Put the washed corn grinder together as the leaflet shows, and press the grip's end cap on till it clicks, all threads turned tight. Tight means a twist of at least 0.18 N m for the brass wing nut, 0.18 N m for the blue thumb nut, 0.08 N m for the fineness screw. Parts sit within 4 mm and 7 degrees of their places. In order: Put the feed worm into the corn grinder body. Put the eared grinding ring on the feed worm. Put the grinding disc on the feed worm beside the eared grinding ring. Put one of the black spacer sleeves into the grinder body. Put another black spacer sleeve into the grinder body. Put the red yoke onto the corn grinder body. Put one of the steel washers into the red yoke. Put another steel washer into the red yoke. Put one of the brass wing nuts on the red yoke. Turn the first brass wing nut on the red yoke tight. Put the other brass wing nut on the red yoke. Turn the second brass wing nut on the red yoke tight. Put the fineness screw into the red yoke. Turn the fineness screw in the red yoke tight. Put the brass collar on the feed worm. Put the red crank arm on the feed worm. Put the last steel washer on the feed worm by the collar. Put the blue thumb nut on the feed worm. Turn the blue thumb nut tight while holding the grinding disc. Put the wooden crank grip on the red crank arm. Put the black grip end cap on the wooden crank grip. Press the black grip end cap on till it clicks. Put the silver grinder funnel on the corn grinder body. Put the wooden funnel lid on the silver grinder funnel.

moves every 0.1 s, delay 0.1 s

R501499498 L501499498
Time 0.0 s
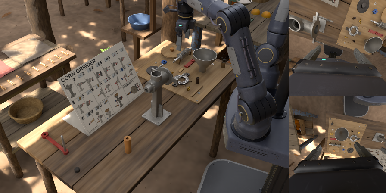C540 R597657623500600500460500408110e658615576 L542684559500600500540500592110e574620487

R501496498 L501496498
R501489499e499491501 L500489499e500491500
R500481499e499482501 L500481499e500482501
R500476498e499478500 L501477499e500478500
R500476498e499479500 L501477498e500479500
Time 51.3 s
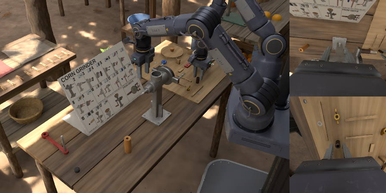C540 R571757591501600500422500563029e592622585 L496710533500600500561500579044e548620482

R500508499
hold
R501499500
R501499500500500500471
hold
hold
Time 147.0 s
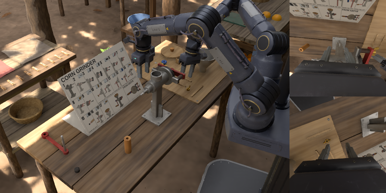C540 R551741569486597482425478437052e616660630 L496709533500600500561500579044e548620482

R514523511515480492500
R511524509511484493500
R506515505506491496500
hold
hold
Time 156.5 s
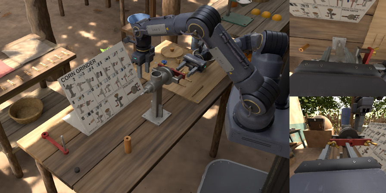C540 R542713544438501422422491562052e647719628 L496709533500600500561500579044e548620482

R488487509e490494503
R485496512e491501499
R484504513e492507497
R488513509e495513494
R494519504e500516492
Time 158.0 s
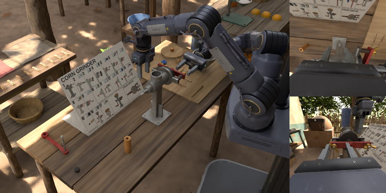C540 R542711544438501422422492562052e646717629 L496709533500600500561500579044e548620482

R485498511e491503499
R485506512e493508496
R489514509e497513493
R495518504e500515492
R502519498e505515492
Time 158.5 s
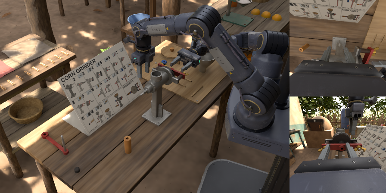C540 R535711549438500421422492561052e642718628 L496709533500600500561500579044e548620482

R509517492e508512493
R514509488e509505497
R516501486e509499500
R516493487e506492504
R513485489e502487507
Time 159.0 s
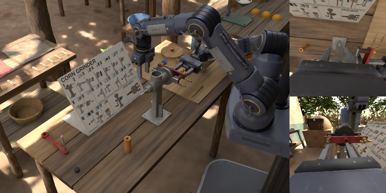C540 R539717546438500422422492562051e646723625 L496709533500600500561500579044e548620482

R506480494e496484509
R499478499e492485508
R491483506e490489505
R487489510e490495502
R485499511e491503498
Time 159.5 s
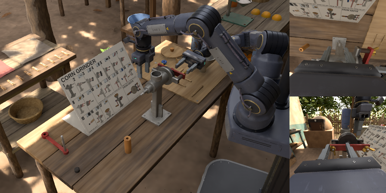C540 R540709544438501421422491562052e644716629 L496709533500600500561500579044e548620482

R485507512e493509496
R489515509e497514493
R495519504e501516492
R503519497e505514492
R510516491e508511494
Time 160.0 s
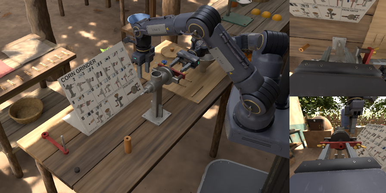C540 R534713549438500421422492562052e642720627 L496709533500600500561500579044e548620482

R515508487e509504497
R517501486e509499500
R515491487e505492504
R511484490e500487507
R505480495e495484509
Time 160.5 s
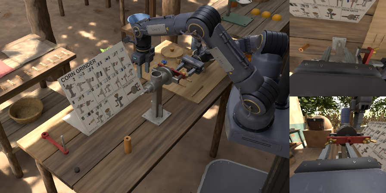C540 R540716544438500422422492562051e646722626 L496709533500600500561500579044e548620482

R498479500e492485508
R491483506e490490505
R487490510e490496502
R487497510e492502499
R488502509e494504498
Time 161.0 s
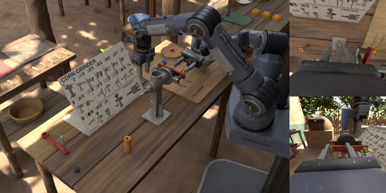C540 R539708545439501421421492561053e643716630 L496709533500600500561500579044e548620482

R492503506e497504498
Re499503499
hold
R497503503
R499502502
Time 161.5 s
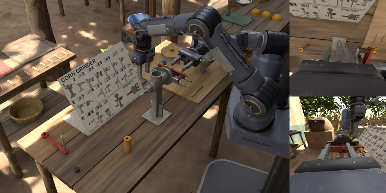C540 R536708547439500421421492561054e641717629 L496709533500600500561500579044e548620482

R504501498
R511499495
R517498502
R521499514501500500500e526495501
R524503525506500496500e532477507
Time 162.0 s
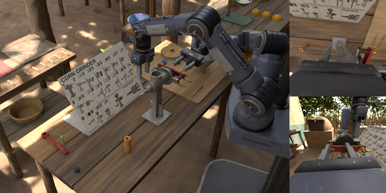C540 R540708547438500422422492562052e645716629 L496709533500600500561500579044e548620482

R529507532512500491500e536460510
R535507539517500486500e542446510
R540506545520500483500e542434505
R543505550522500481500e541424499
R545504551523500481500e535424491
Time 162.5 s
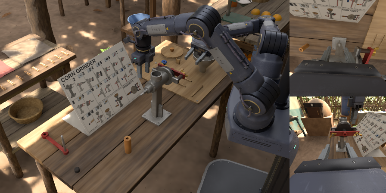C540 R556711566440529425421492560052e666694633 L496709533500600500561500579044e548620482

R544504551523500481500
R545505552524500480500
R545507552524500481500
R546509552524500481500
R546512552523500481500
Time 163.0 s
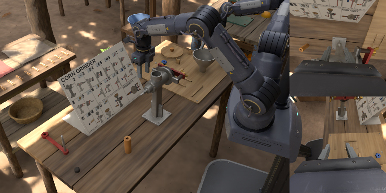C540 R580714594459576449419495558052e682658625 L496709533500600500561500579044e548620482

R547515552522500481500e503459479
R546521549521500483500e498464481
R545527545520500484500e494472486
R539535538517500487500
R532539529514500489500
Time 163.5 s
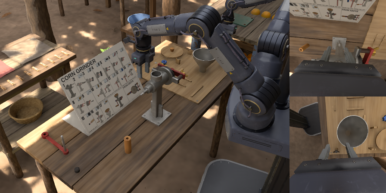C540 R604724621487598484418499557052e683638614 L496709533500600500561500579044e548620482

R520537517510500493500
R510530507507500496500
R504517502
hold
hold
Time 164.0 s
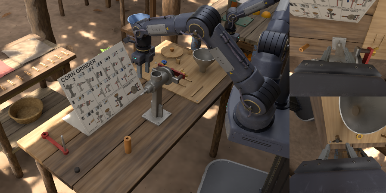C540 R614741630499600500418500557052e680640618 L496709533500600500561500579044e548620482

hold
hold
R501507498500502499500
R502515497501505499500
R501519498
R501518498500502500500
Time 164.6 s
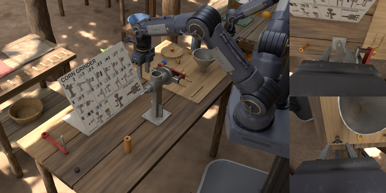C540 R614744630500600500420500560052e678642619 L496709533500600500561500579044e548620482

R500516499
R501513499e500514507
R500508498
hold
hold
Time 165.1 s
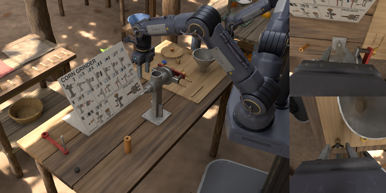C540 R614752630500600500421500562052e678648623 L496709533500600500561500579044e548620482

R501499499500500500460
R501499499500500500460
R501499499500500500460
R500499499501500500460
R500499499501500500490
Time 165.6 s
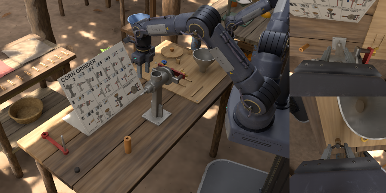C540 R614753630500600500421500562041e678648623 L496709533500600500561500579044e548620482

R500499499500500500490
R501499499500500500490
hold
hold
hold
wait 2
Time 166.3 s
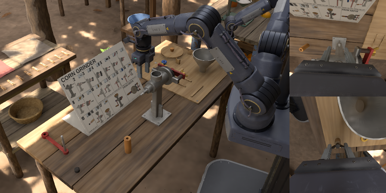C540 R614753630501600501421500562041e678648623 L496709533500600500561500579044e548620482

R500486499
R500474499
R501466498499500501500
R501465495498499502500e509479483
R500469486494499505500
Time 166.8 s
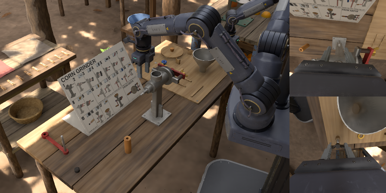C540 R614742629500600500421500561041e679641619 L496709533500600500561500579044e548620482

R498475474490498508500
R490477460485497513500
R480478450481496516500
R471479448478495519500
R465481452477495520500
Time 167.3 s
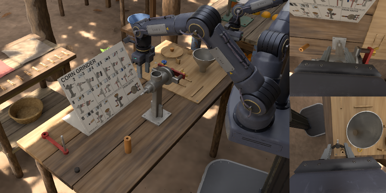C540 R608729611480595474418498557041e689639611 L496709533500600500561500579044e548620482

R461482456477496521500
R457482457478496522500
R454482460478496522500
R452484462479497521500
R449485464479497521500
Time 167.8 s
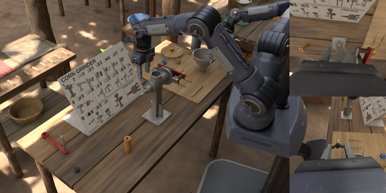C540 R583718587450558436417487554041e690673622 L496709533500600500561500579044e548620482

R446486465480498522500
R443489468481499521500
R442492469482499519500
R443496470485499516500
R447500472488500513500e445553495
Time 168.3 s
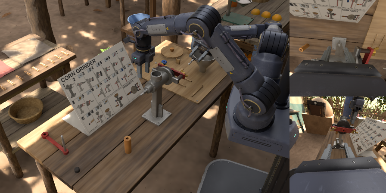C540 R556713572440516422421477557041e672704628 L496709533500600500561500579044e548620482

R459502474492501509500e457536494
R474502478496501505500
R488501486498500502500
hold
hold
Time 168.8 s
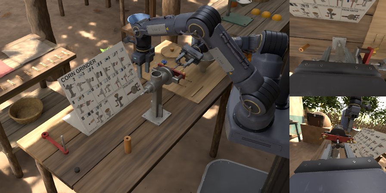C540 R541714562438500421424475559041e653721626 L496709533500600500561500579044e548620482

hold
hold
R499500498
R498500497
R497499494
R496499493
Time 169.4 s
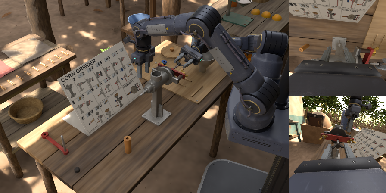C540 R540714561439500421424475559041e652722626 L496709533500600500561500579044e548620482

R495499492501501500500
R496500493
R498499495500500500500
hold
hold
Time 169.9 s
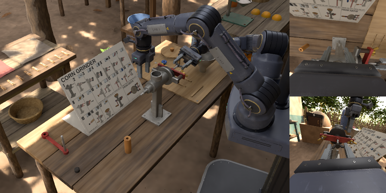C540 R538714559438501422424474560041e650721626 L496709533500600500561500579044e548620482

hold
R499499497
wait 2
R499498497
R500498496
hold
R500500496
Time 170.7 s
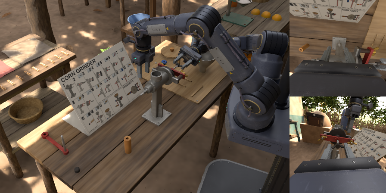C540 R538714559438501421424474560041e649721626 L496709533500600500561500579044e548620482

hold
R500501496
hold
R499500496
hold
